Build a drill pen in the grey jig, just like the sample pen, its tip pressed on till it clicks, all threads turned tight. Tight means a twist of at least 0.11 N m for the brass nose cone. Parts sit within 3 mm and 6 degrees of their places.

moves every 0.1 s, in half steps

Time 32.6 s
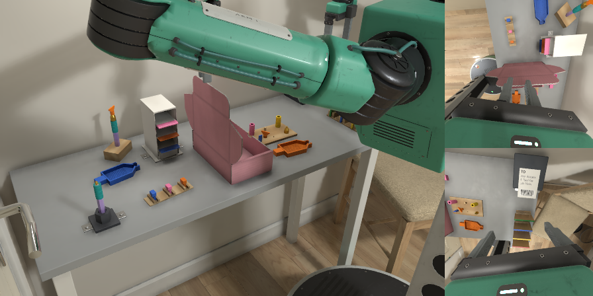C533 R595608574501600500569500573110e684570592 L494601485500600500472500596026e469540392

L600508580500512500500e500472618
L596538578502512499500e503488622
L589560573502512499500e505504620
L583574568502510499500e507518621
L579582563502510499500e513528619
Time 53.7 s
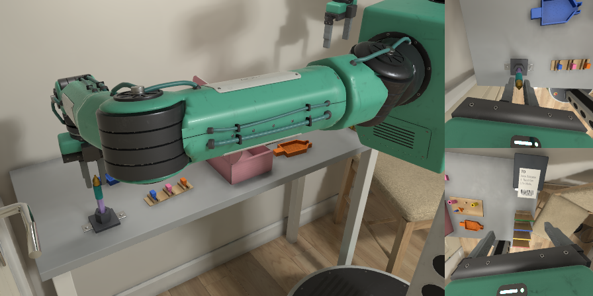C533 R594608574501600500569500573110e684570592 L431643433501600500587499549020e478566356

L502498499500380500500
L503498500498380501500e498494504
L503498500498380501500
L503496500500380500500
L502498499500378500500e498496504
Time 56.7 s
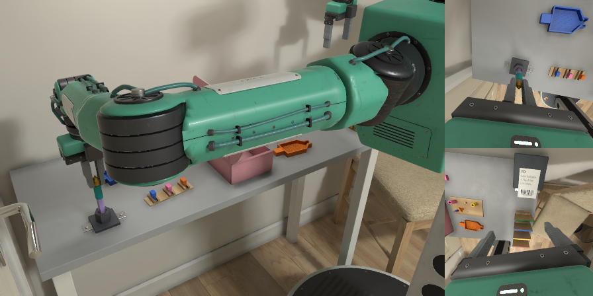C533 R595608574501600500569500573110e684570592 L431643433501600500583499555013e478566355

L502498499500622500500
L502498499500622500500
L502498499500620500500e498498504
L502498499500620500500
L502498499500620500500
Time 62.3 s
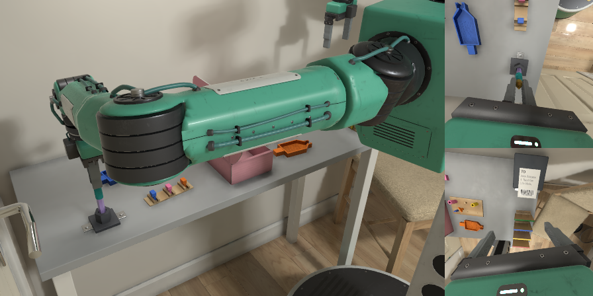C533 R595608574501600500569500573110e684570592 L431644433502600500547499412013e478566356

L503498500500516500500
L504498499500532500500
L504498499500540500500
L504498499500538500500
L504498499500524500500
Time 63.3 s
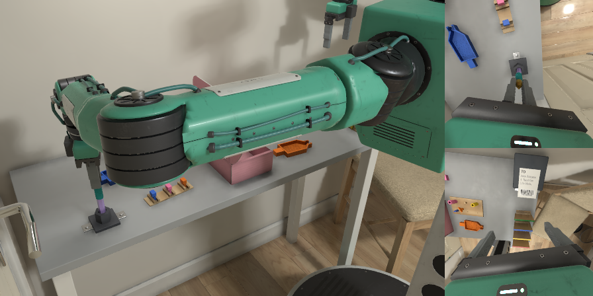C533 R595608574501600500569500573110e684570592 L431644433501600500521499402013e478567355

L502498499500450500500
L502498499500460500500
L502498499500484500511e496492508
hold
hold
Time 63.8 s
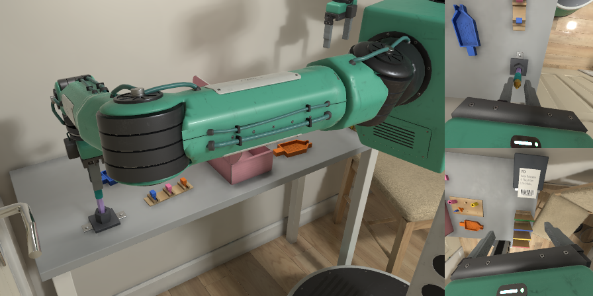C533 R595608574501600500569500573110e684570592 L431644433501600500544499410024e478566356

hold
hold
hold
hold
hold
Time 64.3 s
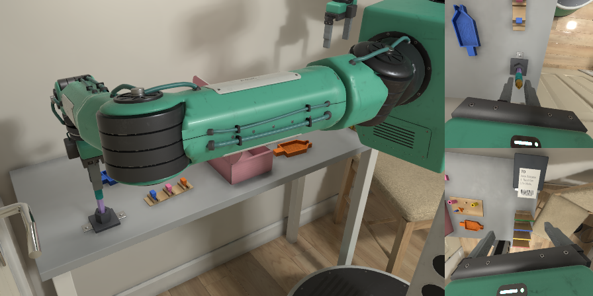C533 R595608574501600500569500573110e684570592 L431644433501600499544499410024e478566356

hold
L504478499
L506458501500500500492
L517442512500492500500
L535436529500482500500
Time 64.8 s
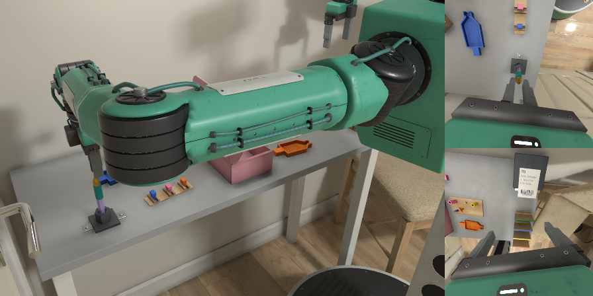C533 R594608574501600500569500573110e684570592 L434635435501600500548499412016e479565355

L559436550500466500500
L581442569499454498500
L591442579499450498500e479466544
L592442580496448498500
L592442580496448498500
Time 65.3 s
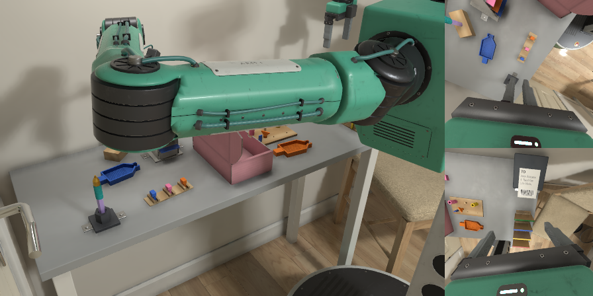C533 R595608574501600500569500573110e684570592 L455619454502600498580497440016e475559362

L592442580499448498500
L594442579499446498500e479452574
L594442579498446497500e482444582
L592442580498448497500e487442591
L594442582497448500500e492440595
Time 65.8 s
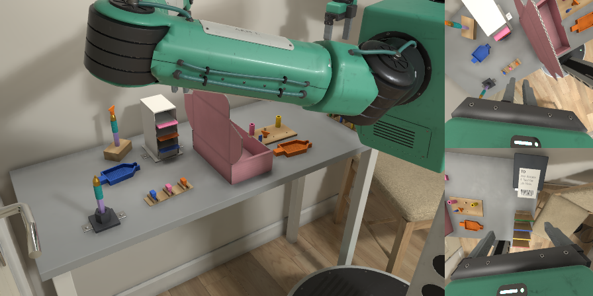C533 R595608574501600500569500573110e684570592 L480604476504600496599496485016e470546382

L595448581497446500500e497442598
L595458581497446500500e504444603
L594488582500446500500e509452607
L592522580500446500500
L583560572500450500500
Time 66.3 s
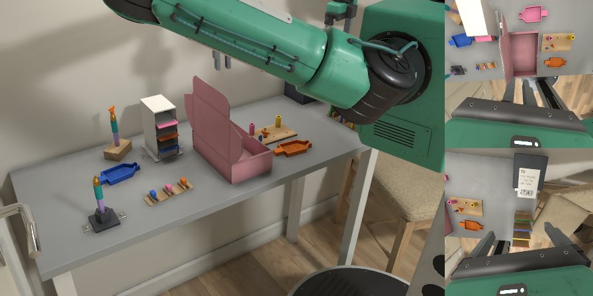C533 R595608574501600499569500573110e684570592 L505601498504600496594497534016e471532410

L572586563500458500500
L564602557501462502500e509518604
L560606555502464503500e514522603
L560604555502464503500e518530605
L560604555504464502500e521542605
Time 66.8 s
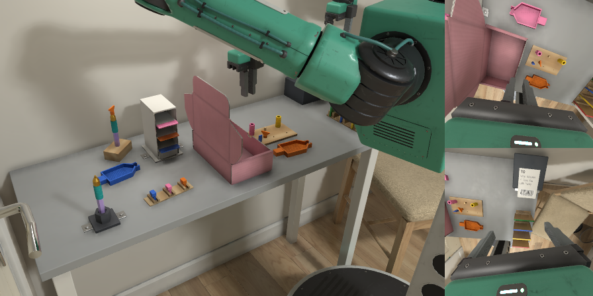C533 R595608574501600500569500573110e684570592 L520625512503600496579500562016e475536439

L560606555505464504500e528546605
L559606553505464504500e534552603
L555598548504468502500e535554592
L546586540504472502500
L527566525504482502500
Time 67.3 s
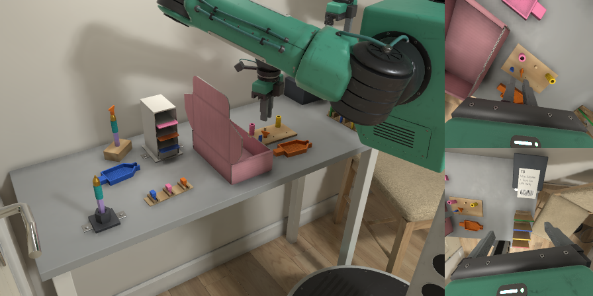C533 R595608574500600499569500573110e684570592 L537653527500600499555500584016e484548465

L510546510503492500500
L503522500
L500506497
L500500497501500502500
hold
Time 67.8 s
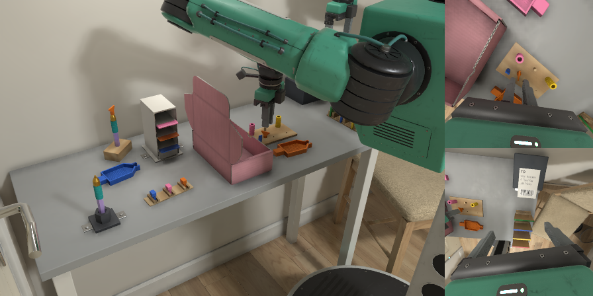C533 R595608574500600499569500573110e684570592 L537658527500600500553500585016e485553468

L499498498
hold
hold
L499498496
L496500495
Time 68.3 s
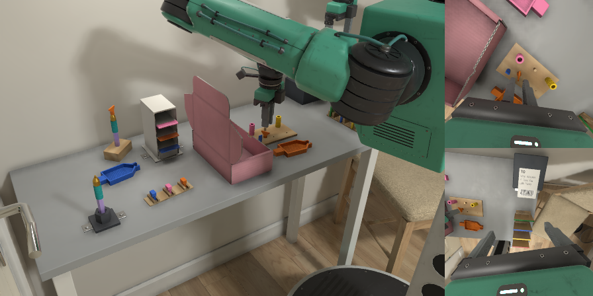C533 R595608574500600499569500573110e684570592 L537658527500600500553500585016e485553468

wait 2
L500498497
hold
L500504497
L500520500500498500500
L498536501
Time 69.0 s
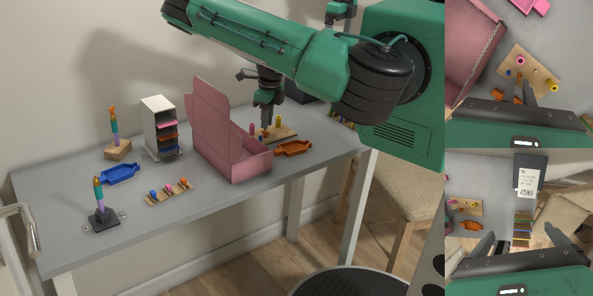C533 R595608574500600499569500573110e684570592 L537660527500600500553500585016e485554468

L498540501e507524515
L499532498
L500516497
hold
hold
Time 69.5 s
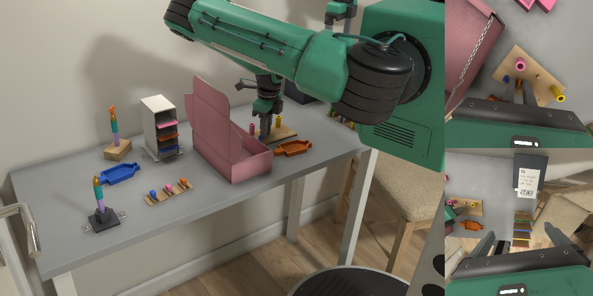C533 R595608574500600499569500573110e684570592 L536667527500600500552500585016e486558470

L500498497500500500483
hold
L502498499
hold
hold
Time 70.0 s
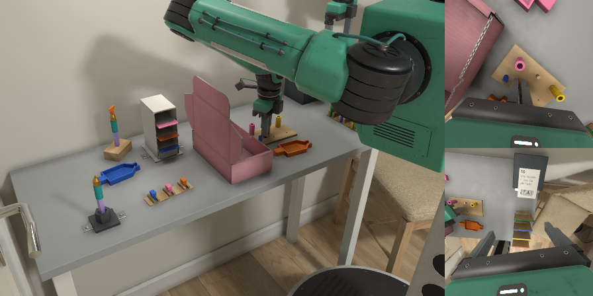C533 R595608574500600499569500573110e684570592 L537667528500600500552500585004e486558470

hold
L500480497
L499458496
L491436489502496499500
L483424481500490500500e483452462
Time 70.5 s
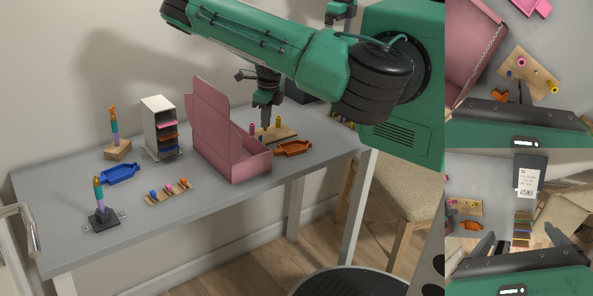C533 R595608574500600499569500573110e684570592 L535657526500600500551500586004e485553467

L465412464500482500500e476440443
L451404452500474500500e469436420
L442398444499470498500e468436406
L440398442499470498500e474440401
L440396442500470500500e479444397
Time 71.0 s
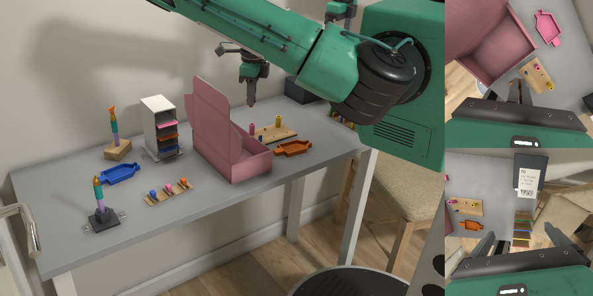C533 R595608574500600499569500573110e684570592 L521631514501600501528499596004e477536445

L440396442498468501500e483454397
L438396442498468501500e491456396
L436400441499468498500e498462396
L433406436499466498500
L425420429498462501500
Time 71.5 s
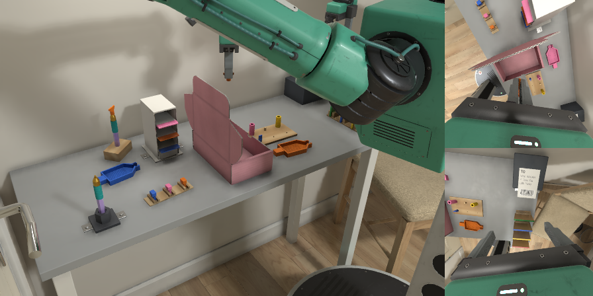C533 R595608574500600499569500573110e684570592 L504605498501600500497500600004e475525415

L416444421498458501500
L408470414500454500500e500512392
L406500414500452500500e495534395
L406524414498452501500e488564406
L408544414498452501500e489578410
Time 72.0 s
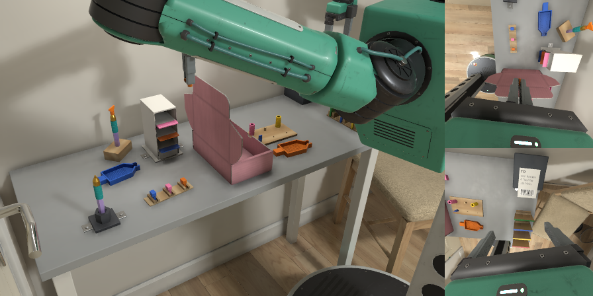C533 R595608574500600499569500573110e684570592 L482601478501600500460500592004e474532386

L408550417500452500500e494584416
L411552417500454500500e503572422
L411552417498454501500e507570431
L412550419498454501500e511564439
L411552417498454501500e516552442
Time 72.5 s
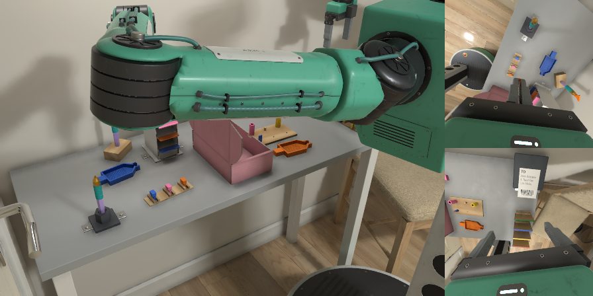C533 R595608574500600499569500573110e684570592 L455617454501600500422501563004e475552365

L412552419500454503500e518542451
L415550419498456501500e515546461
L423544426500460500500e512538470
L431540434500464500500e510522480
L449528454500472503500
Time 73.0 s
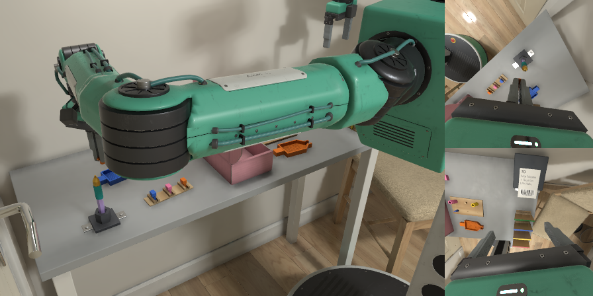C533 R594608574501600500569500573110e684570592 L434629434501600500404501529004e479563354

L468516472500482503500
L486506485
L498500494500498500500
hold
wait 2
L503498500
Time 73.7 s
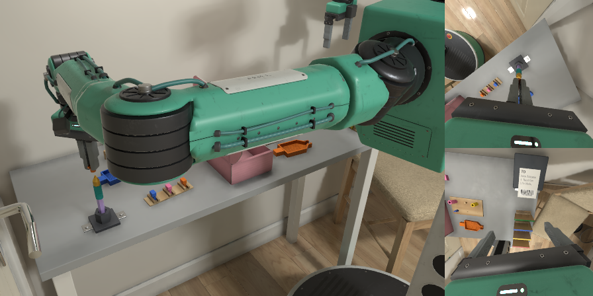C533 R594608574501600500569500573110e684570592 L431631432501600500403501524004e480564353

L505498504
hold
hold
hold
L502506503
L501514504497500500500
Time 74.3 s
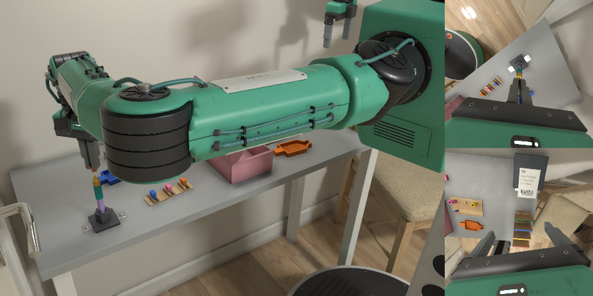C533 R595608574501600500569500573110e684570592 L432632433501600500403501524004e480564353

L501514504
L501512502500502500500
L503510500501518502500
L502508499501534502500
L502506499500544500500
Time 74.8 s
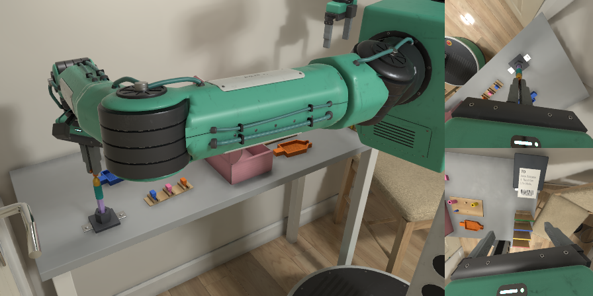C533 R595608574500600500569500573110e684570592 L432635433500600500407500536004e479564354

L502508499500550500500
L503510498498554501500
L503512498497556500500e498496504
L502514496499558498500e498494504
L502516496499556498500
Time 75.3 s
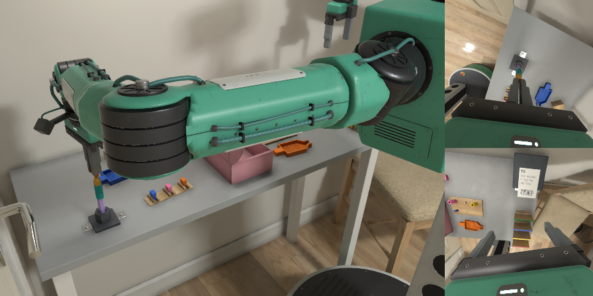C533 R595608574500600499569500573110e684570592 L432635434500600499431500572004e479564355

L502518496499536498500
L502522496499514498500
L501522494
L501522494
hold
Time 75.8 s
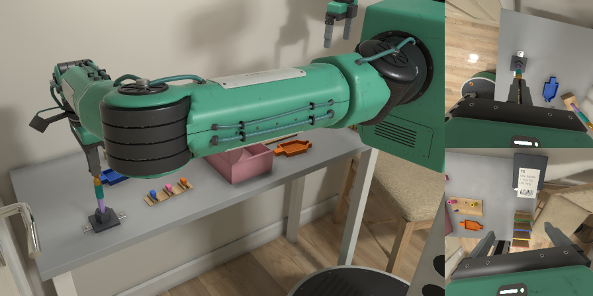C533 R595608574500600499569500573110e684570593 L432636434500600499448500586004e478564355

hold
hold
L502528493
L502534493
L501534494
L502538493499500498500
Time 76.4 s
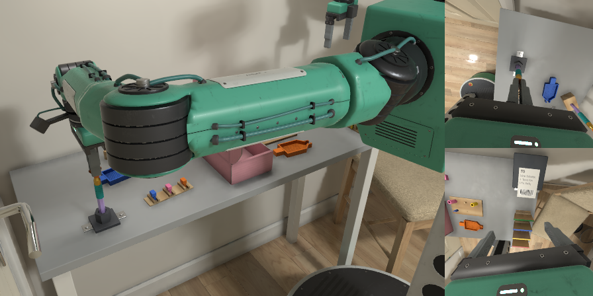C533 R595608574500600499569500573110e684570593 L432637434499600500448500586004e478564355

L502540493
hold
hold
hold
L503530490
L503520490
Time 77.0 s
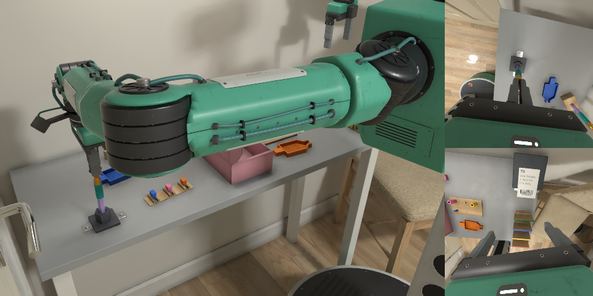C533 R595608574500600499569500573110e684570593 L432637434499600499448500586004e478564356

L503510490
L504500492
hold
L503498498500500500516
hold
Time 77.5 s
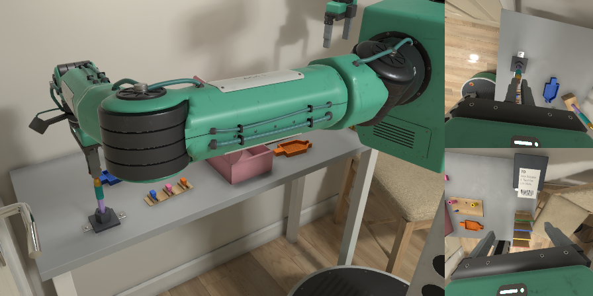C533 R595608574501600500569500573110e684570592 L432636433500600499448501586019e479564355

hold
hold
L502496499
L502480499
L502458499500500500530
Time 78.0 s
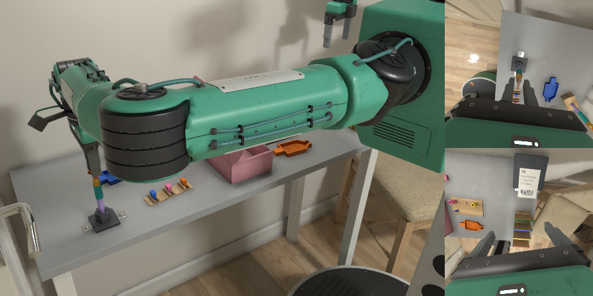C533 R594608574501600500569500573110e684570592 L432634433500600499448501586023e479564354

L503436498
L503426498
L504432499e501482502
L503450500
L502472499
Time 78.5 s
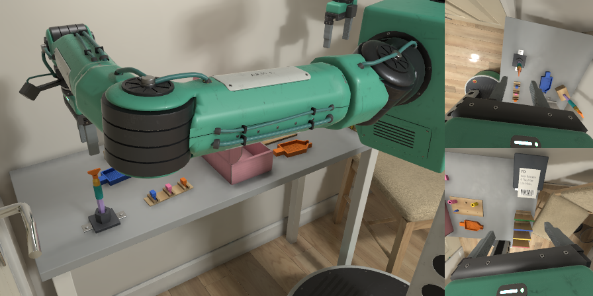C533 R595608574501600500569500573110e684570592 L432618433500600499448501586050e480561353

hold
L502498499
hold
hold
hold
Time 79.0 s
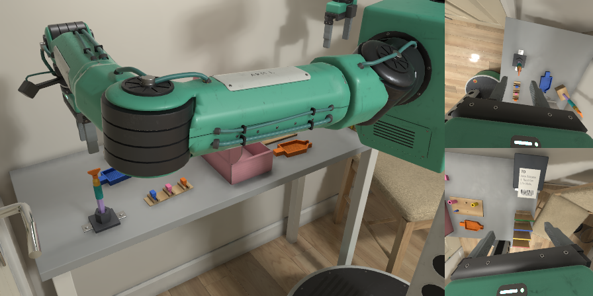C533 R594608574501600500569500573110e684570592 L432618433500600499448501586050e480561353

hold
hold
hold
hold
hold
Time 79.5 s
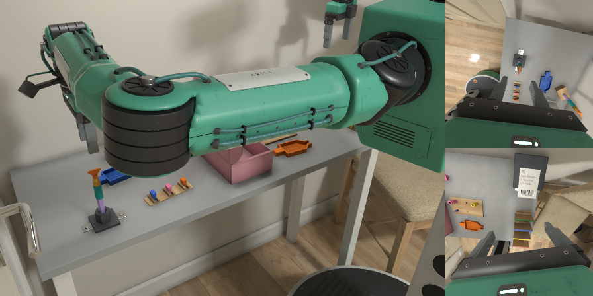C533 R594608574501600500569500573110e684570592 L432618433500600499448501586050e480561353

done
